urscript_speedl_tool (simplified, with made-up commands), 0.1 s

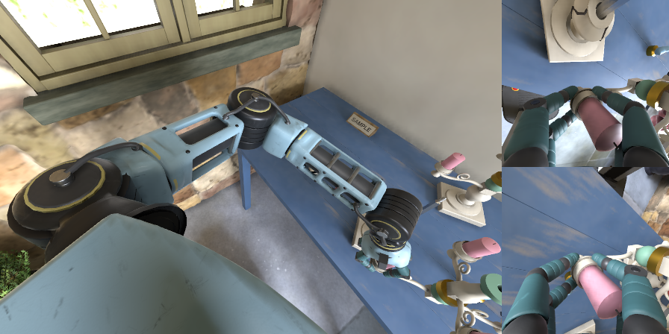R 544 520 -37, -34 92 19, -81 -39 44, 16, tips 19 -15 130, 19 17 130, -19 17 130, -19 -16 130. L 313 520 89, 33 93 -18, 81 -38 -44, 18, tips 19 17 130, 19 -17 131, -19 -16 131, -19 15 130. Base. Camera 1421, 0 81 59, 100 0 0

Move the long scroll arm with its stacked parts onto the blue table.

right: speedl(in_tool([0.013, -0.066, 0.084, 0.00, 0.00, 0.00]), a=5)
right: rq_move(253)
right: set_thumb([0.000, 0.000, 0.000])
right: set_index([0.000, 0.000, 0.000])
right: set_middle([0.000, 0.000, 0.000])
right: set_ring([0.000, 0.000, 0.000])
left: speedl(in_tool([-0.018, -0.017, 0.102, 0.00, 0.00, 0.00]), a=5)
left: rq_move(249)
left: set_thumb([0.000, 0.000, 0.000])
left: set_index([0.000, 0.000, 0.000])
left: set_middle([0.000, 0.000, 0.000])
left: set_ring([0.000, 0.000, 0.000])
set_base([0.000, 0.000, 0.00])
